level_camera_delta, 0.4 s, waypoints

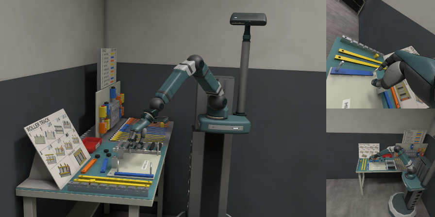R -113 492 1555, -15 98 -12, -65 -19 -74, 20, tips 15 22 125, 15 71 126, 6 44 74. Base. Camera 628, 1 19 98, 100 -4 0

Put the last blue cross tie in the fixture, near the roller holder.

R418500539482543476501t500500500i500500500m500500500 B500500500
